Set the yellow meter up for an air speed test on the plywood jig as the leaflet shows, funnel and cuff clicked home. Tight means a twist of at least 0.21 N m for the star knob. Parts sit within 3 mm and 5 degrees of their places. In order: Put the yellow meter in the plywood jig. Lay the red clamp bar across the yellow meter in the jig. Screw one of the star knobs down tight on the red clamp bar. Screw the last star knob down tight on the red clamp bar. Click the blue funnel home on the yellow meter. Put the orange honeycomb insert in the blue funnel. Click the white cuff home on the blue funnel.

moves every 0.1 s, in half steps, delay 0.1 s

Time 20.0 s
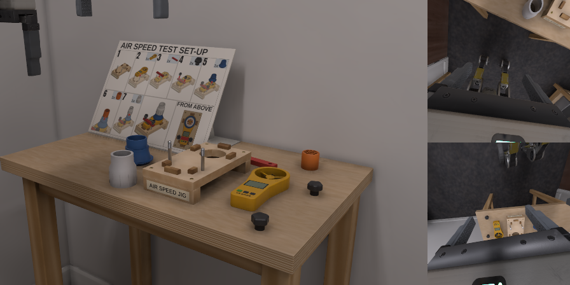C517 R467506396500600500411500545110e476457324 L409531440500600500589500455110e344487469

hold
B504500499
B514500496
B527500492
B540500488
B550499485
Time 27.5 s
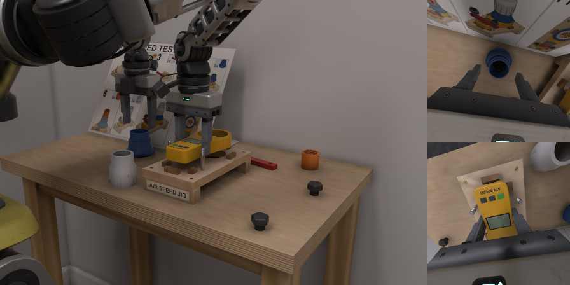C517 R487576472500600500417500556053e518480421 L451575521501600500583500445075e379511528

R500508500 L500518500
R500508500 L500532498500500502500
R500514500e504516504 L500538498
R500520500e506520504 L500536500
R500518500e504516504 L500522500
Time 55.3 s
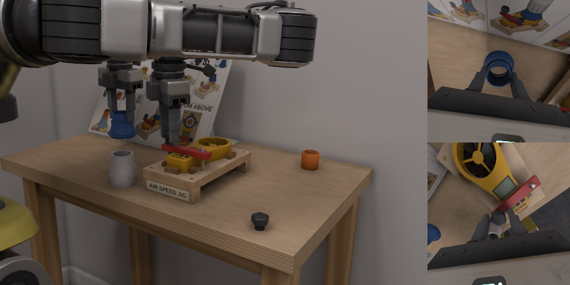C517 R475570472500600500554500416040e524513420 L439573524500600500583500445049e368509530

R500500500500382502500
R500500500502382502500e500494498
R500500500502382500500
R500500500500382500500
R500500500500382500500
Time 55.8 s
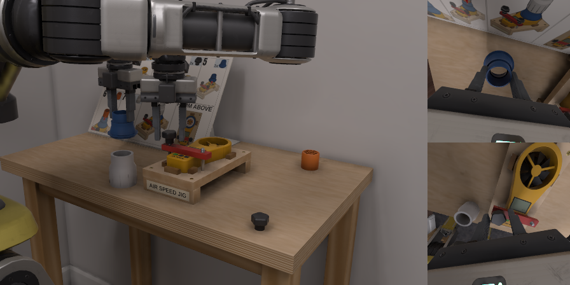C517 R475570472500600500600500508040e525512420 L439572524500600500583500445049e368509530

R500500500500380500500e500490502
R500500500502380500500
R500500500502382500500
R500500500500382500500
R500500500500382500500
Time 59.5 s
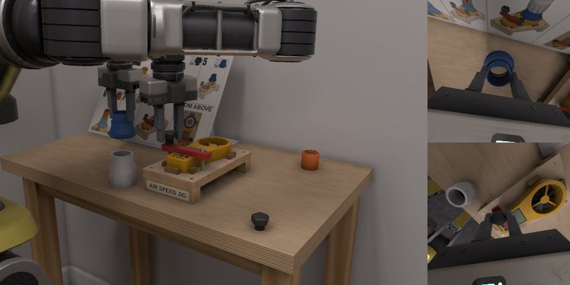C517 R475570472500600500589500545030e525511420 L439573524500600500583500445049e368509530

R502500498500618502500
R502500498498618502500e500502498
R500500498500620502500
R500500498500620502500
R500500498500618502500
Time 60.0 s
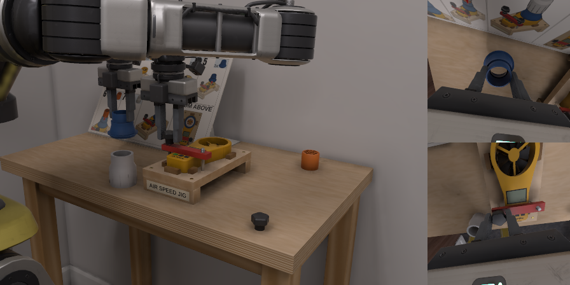C517 R475570472500600500581500442030e524513420 L439572524500600500583500445049e368509530

R500500498500618502500e500502498
R500500498500620502500
R500500500500620502500
R500500500500616500500
R500500500500580500500
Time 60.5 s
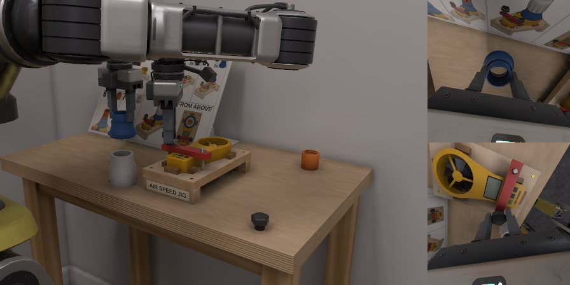C517 R475570472500600500485500401030e524514420 L439573524500600500583500445049e368509530

hold
R500500500500506500500
hold
hold
R500500500500500500510
hold
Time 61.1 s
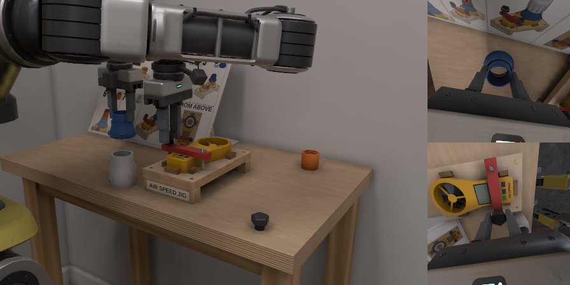C517 R475570472500600500452500412030e524515420 L439573524500600500583500445049e368509530

hold
hold
R500500500500482500500
R500500500500438500500e504490496
R500500500500400500500
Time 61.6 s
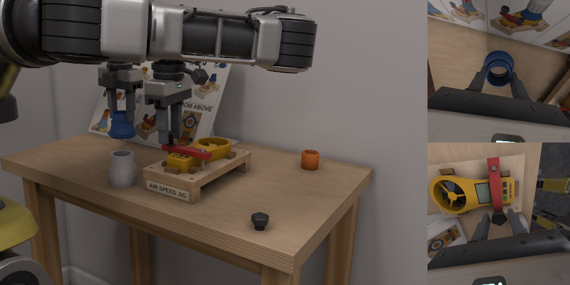C517 R475570472500600500461500408040e524515420 L439573524500600500583500445049e368509530

R500500500500384500500
R500500500500382500500
R500500500500382500500
R500500500500380500500
R500500500500380502500e502488498
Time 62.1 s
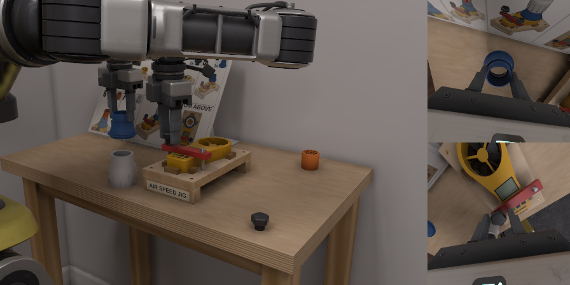C517 R475570472500600500561500421040e524514420 L439573524500600500583500445049e368509530

R500500500500382502500
R500498500502382500500
R500500500502382500500
R500500500500382500500
R500500500500382500500
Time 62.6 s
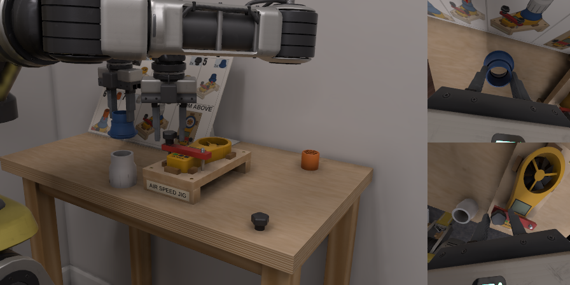C517 R475570472500600500598500518040e525512420 L439573524500600500583500445049e368509530

R500500500500382500500
R500500500502382500500e500490500
R500500500500382500500
R500500500500380500500
R500500500500380500500
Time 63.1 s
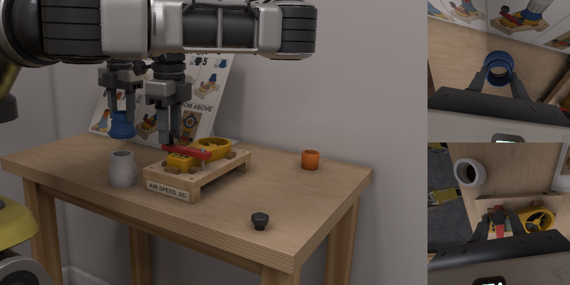C517 R475570472500600500530500595040e525511420 L439573524500600500583500445049e368509530

R500500500500382500500
R500500500500382500500
R500500500500382500500e502494498
R500500500500382500500
R500500498500382500500
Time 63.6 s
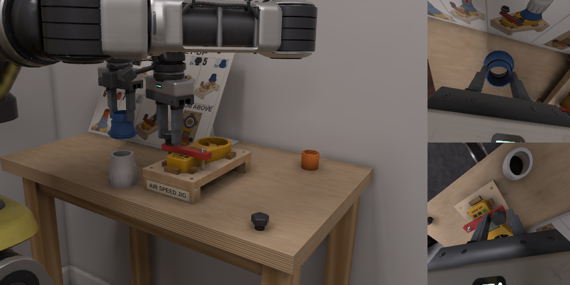C517 R475570472500600500437500578040e524510420 L439572524500600500583500445049e368509530

R500500500500382500500
R500500500500382500500e500490502
R500500500500382500500
R500500500500398500500
R500500500500444500500
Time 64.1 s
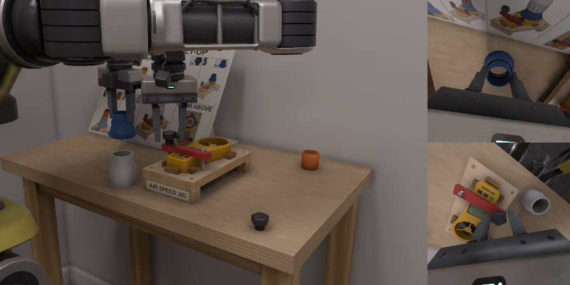C517 R475570472500600500404500472040e525509420 L439573524500600500583500445049e368509530

R500500500500482500460
hold
hold
hold
R500500500500520500500
R500500500500564500500
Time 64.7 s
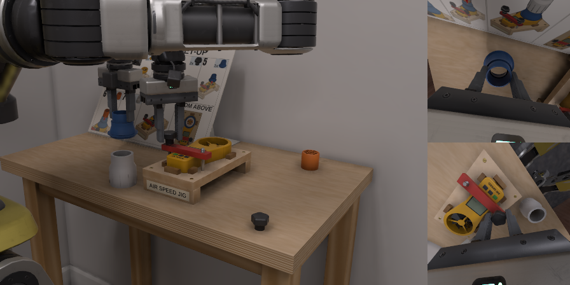C517 R475570472500600500410500457030e525509420 L439573524500600500583500445049e368509530

R500500500500600500500
R502500500500616500500
R502500500500618500500e500496500
R502500500500618500500
R502500500500618500500
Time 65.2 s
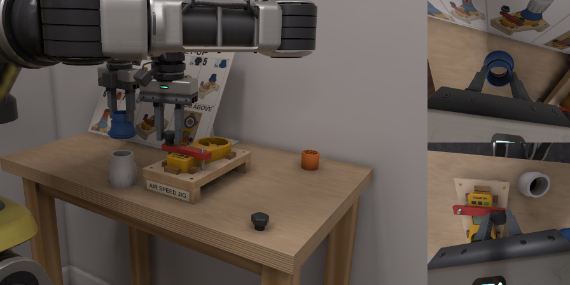C517 R475570472500600500408500539030e525509420 L439573524500600500583500445049e368509530

R502500500500620500500
R502500500500620500500
R502500500500618500500
R502500500500618500500
R502500500500620500500e500498500
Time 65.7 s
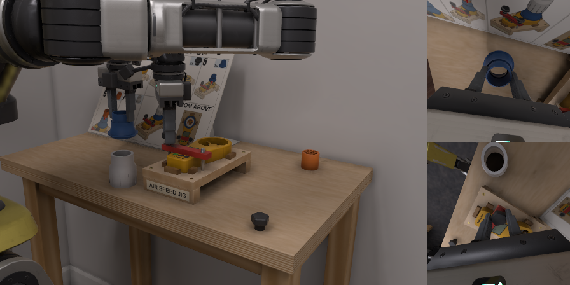C517 R474570472500600500491500600030e525511420 L439573524500600500583500445049e368509530

R502500500500620500500
R502500498500618500500
R502500498500618500500
R502500498500618500500
R502500498500618500500
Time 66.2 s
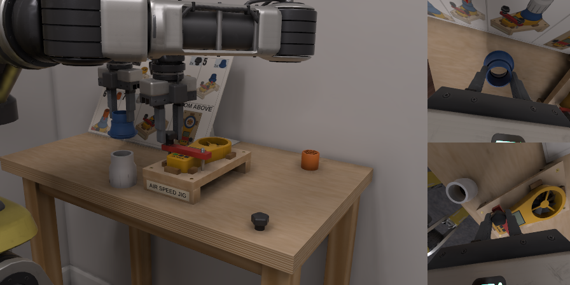C517 R475570472500600500584500554030e524512420 L439573524500600500583500445049e368509530

R502500498500620500500e500502498
R502500498500620502500
R502500498500618502500
R500500498500618500500
R500500498500618500500e500500500
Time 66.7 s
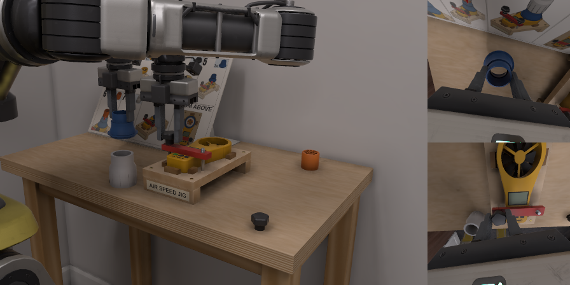C517 R475571472500600500587500451030e524513420 L439573524500600500583500445049e368509530

R500500498500618502500
R500500498500620502500
R500500498500620500500
R500500500500618500500
R500500500500600500500e500502500
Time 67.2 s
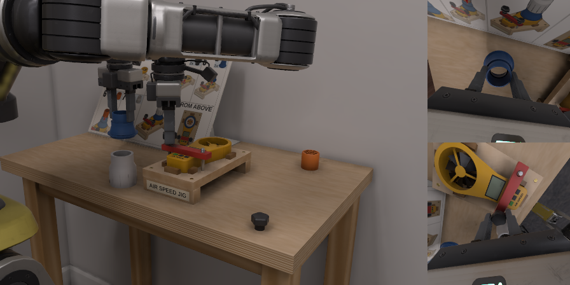C517 R475571472500600500496500400030e524514420 L439573524500600500583500445049e368509530

R500500500500556500500
hold
hold
R500500500500500500510
hold
hold
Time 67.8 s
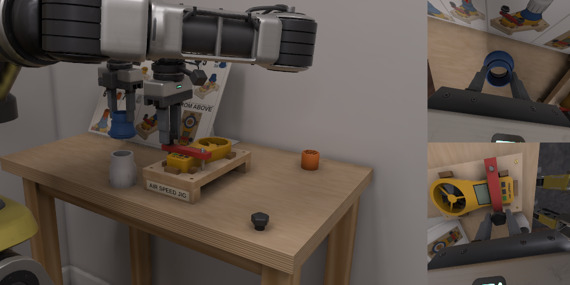C517 R475571472500600500452500412030e524515420 L439573524500600500583500445049e368509530

hold
hold
hold
R500500500500496500500
R500500500500460500500
R500500500500416500500
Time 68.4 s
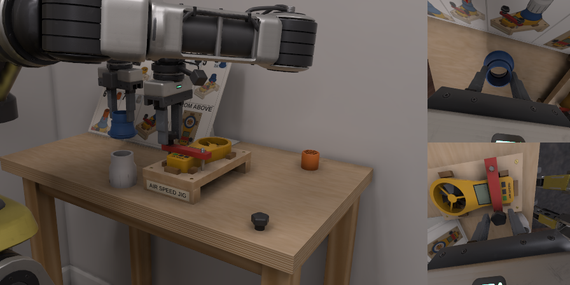C517 R475571472500600500452500412040e524515420 L439573524500600500583500445049e368509530

R500500500500390500500
R500500500500382500500
R500500500500382500500e504490496
R500500500500382500500
R500500500500382500500
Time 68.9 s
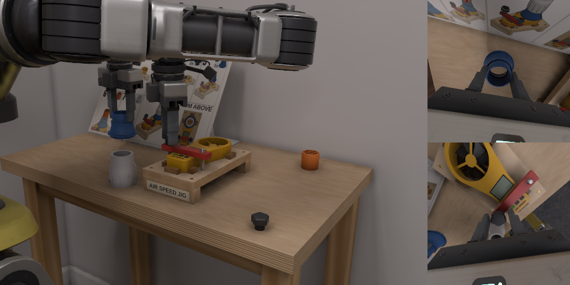C517 R475571472500600500543500410040e524514420 L439573524500600500583500445049e368509530

R500500500500382502500
R500500500500382502500
R500500500502380500500e500492500
R500500500502380500500
R500498500500382500500
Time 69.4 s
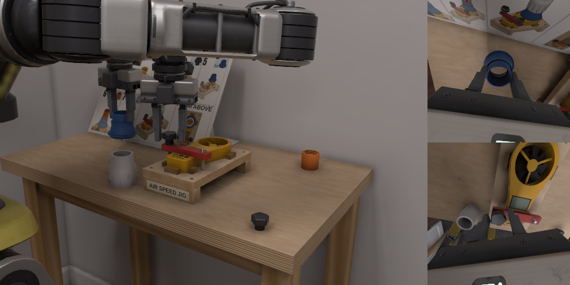C517 R475571472500600500600500496040e525512420 L439573524500600500583500445049e368509530

R500500500500382500500
R500500500500382500500
R500500500500382500500e500490502
R500500500500382500500
R500500500502382500500
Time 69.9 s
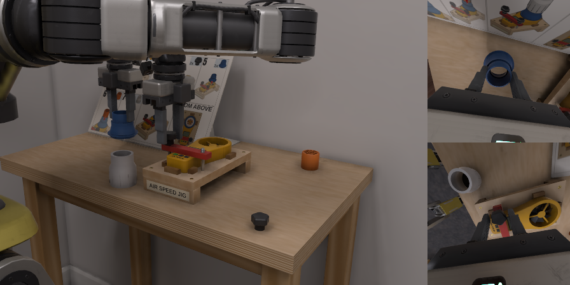C517 R475571472500600500550500587040e525511420 L439573524500600500583500445049e368509530

R500500500500382500500
R500500500500382500500
R500500500500380500500e502492498
R500500500500380500500
R500500500500382500500
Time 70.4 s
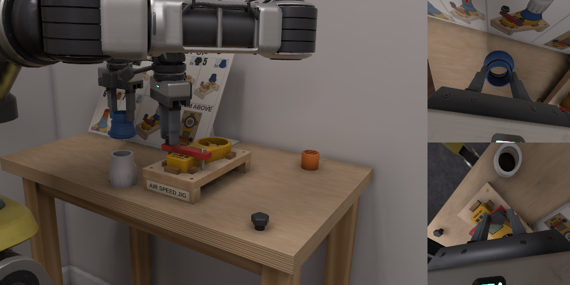C517 R475571472500600500446500584040e525510420 L439572524500600500583500445049e368509530

R500500500500382500500
R500500500500382500500
R500500500500382500500
R500500500500384500500e500490502
R500500500500420500500
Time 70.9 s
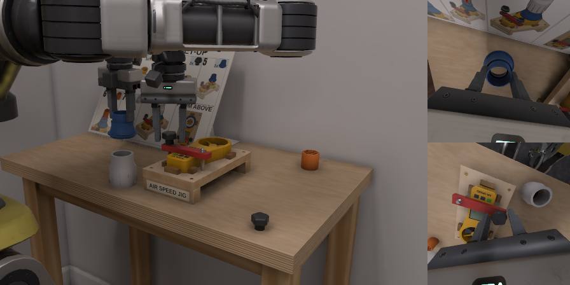C517 R475571472500600500400500492040e525510420 L439573524500600500583500445049e368509530

R500500500500466500460
hold
R500500500
hold
R500500500500504500500
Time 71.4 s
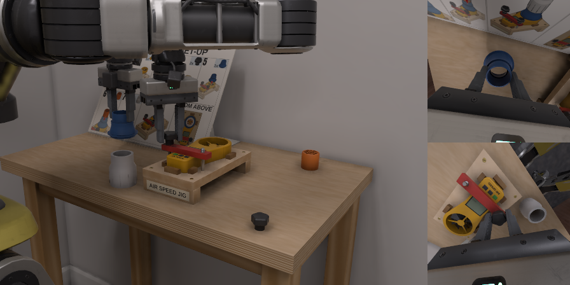C517 R475571472500600500410500457030e524508421 L439573524500600500583500445049e368509530

R500500500500540500500
R502500500500586500500
R502500500500612500500
R502500500500618500500
R502500500500618500500
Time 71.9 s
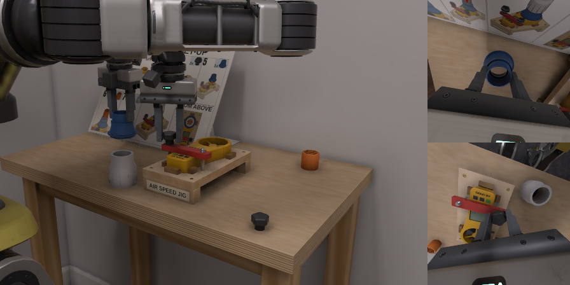C517 R475571472500600500402500518030e525509420 L439573524500600500583500445049e368509530

R502500500500618500500e498498502
R502500500500620500500
R502500500500620500500
R502500500498618500500
R502500500498618500500
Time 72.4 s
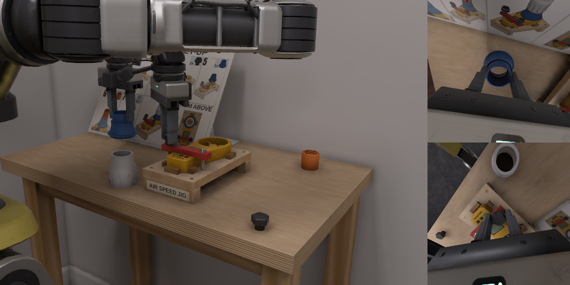C517 R475571472500600500460500592030e525510420 L439573524500600500583500445049e368509530

R502500500498620500500e502500498
R502500500498620500500
R502500498498618500500
R502500498498618502500
R502500498498618502500e502502496
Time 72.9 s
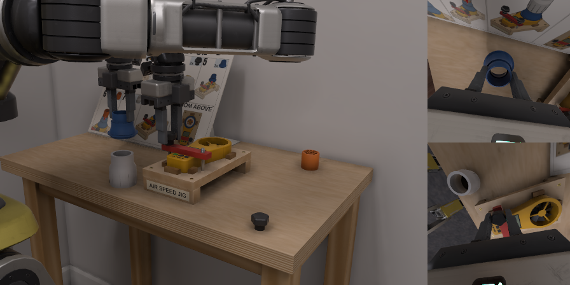C517 R475571472500600500570500571030e524511420 L439573524500600500583500445049e368509530

R502500498500620502500
R502500498500620502500
R502500498500618502500
R502500498500618502500
R500500498500620502500e500502498
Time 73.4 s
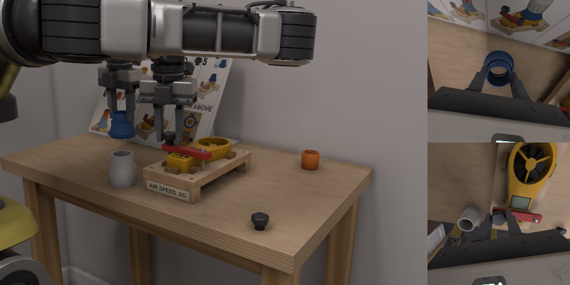C517 R475571472501600500596500471030e524513420 L439573524500600500583500445049e368509530

R500500498500620502500
R500500498500618502500
R500500498500618502500
R500500498500618502500e500502498
R500500500500618502500
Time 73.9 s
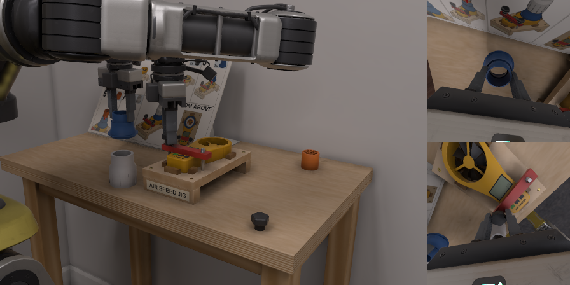C517 R475571472500600500518500402030e524514420 L439573524500600500583500445049e368509530

R500500500502616502500
R500500500502580500500
R500500500500534500500
hold
hold
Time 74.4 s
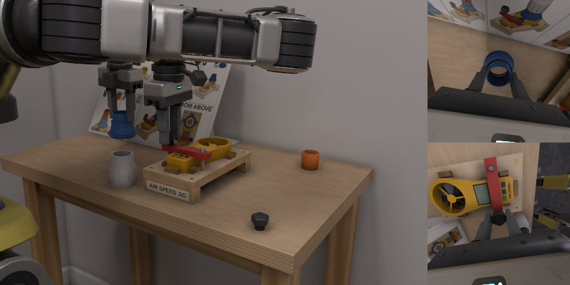C517 R475571472500600500452500412030e524515420 L439573524500600500583500445049e368509530

R500500500502500500510
hold
hold
hold
R500500500500496500500
R500500500500462500500
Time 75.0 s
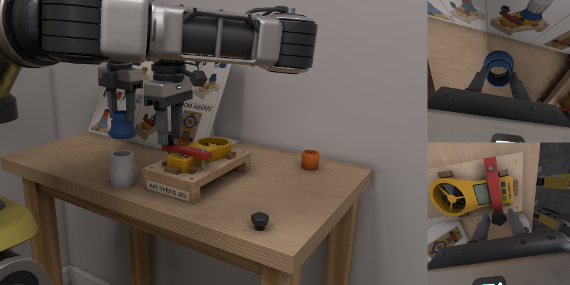C517 R475571472500600500452500412040e524515420 L439573524500600500583500445049e368509530

R500500500500418500500
R500500500500392500500
R500500500500386500500e500488502
R500500500500386500500
R500500500500386500500
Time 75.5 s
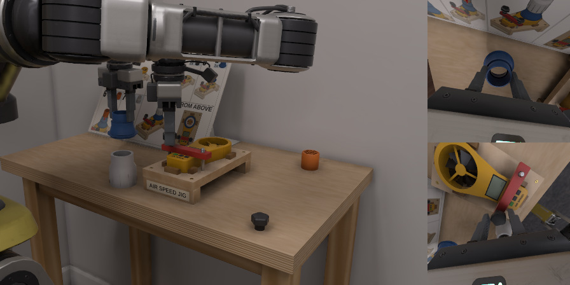C517 R475571472500600500520500402040e524514420 L439573524500600500583500445049e368509530

R500500500500386500500
R500500500500386500500
R500500500502386500500
R500500500502386500500e500490500
R500500500500386500500
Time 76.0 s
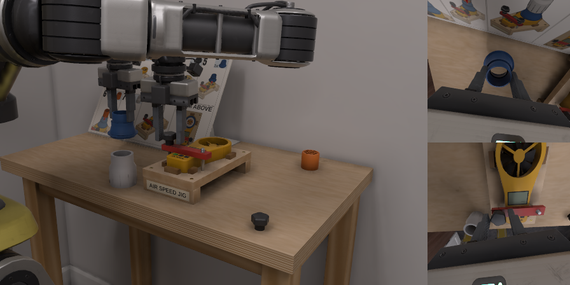C517 R475571472500600500595500469040e524513420 L439573524500600500583500445049e368509530

R500500500500390500500
R500500500500424500500
R500500500500468500460
hold
hold
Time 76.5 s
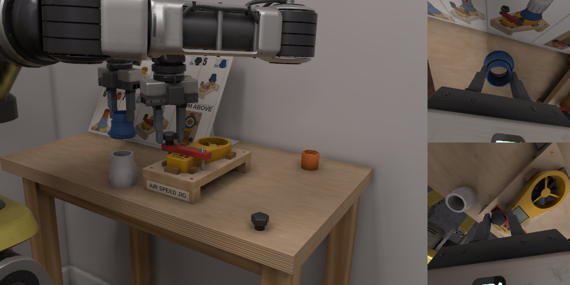C517 R475571472500600500590500543030e524512420 L439573524500600500583500445049e368509530

hold
R502500500500504500500
R502500500500536500500
R500500500500578500500
R502500500500604500500
R502500500500608500500e498498502
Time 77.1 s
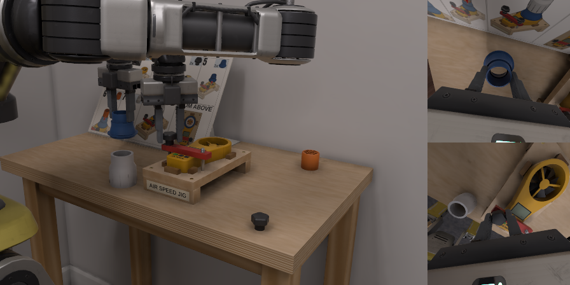C517 R475571472500600500599500517030e525513420 L439573524500600500583500445049e368509530

R502500500500608500500
R502500500500610500500
R502500500500610500500
R502500500500610500500
R502500500500610500500
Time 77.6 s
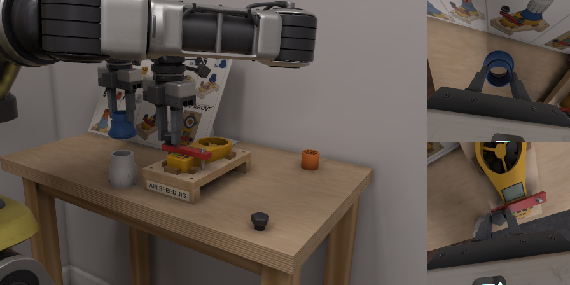C517 R475571472500600500567500426030e524514420 L439573524500600500583500445049e368509530

R502500500500606500500e500500500
R502500500500574500500
hold
R502500500500506500500
hold
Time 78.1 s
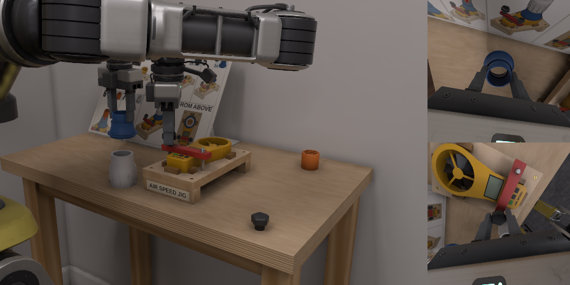C517 R475571472500600500501500400030e524514420 L439573524500600500583500445049e368509530

hold
R502500500500500500516
hold
hold
hold
R500494500
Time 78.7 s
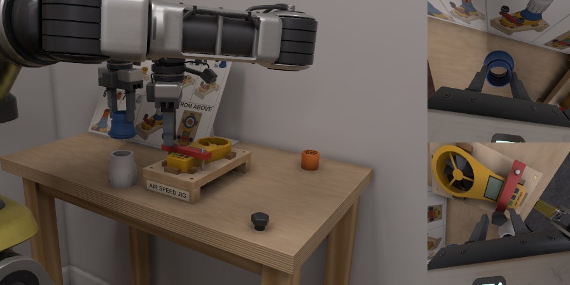C517 R475571472500600500500500400046e524514420 L439573524500600500583500445049e368509530

R500478498
R504460492500490500500
R517444481500468500500
R531448465500444500500
R542478451498424500500
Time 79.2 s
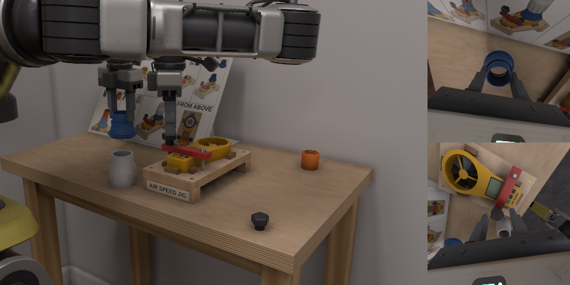C517 R476563471500600501510500401046e526511417 L439573524500600500583500445049e368509530

R550508442498412500509
R552524440500406500500
R552528440500404500500
R552532440500402500500
R552532440500402500500
